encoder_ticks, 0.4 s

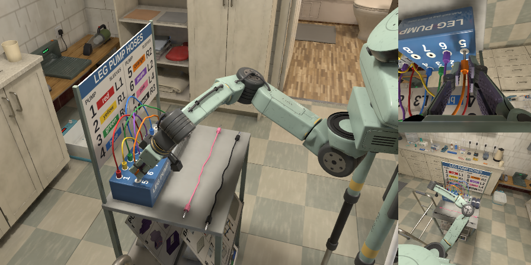R joints 31 108 -80 100 75 -92 83, 815 147 140, 55 -13 -82, 24 97 0, 14. Torso joints 599. Camera 479 859 858, 17 -78 -60, -98 -20 -1
2406,3271,1138,3191,2897,997,2991,14,599

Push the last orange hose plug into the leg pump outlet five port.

2380,3254,1148,3091,2993,970,2918,8,597
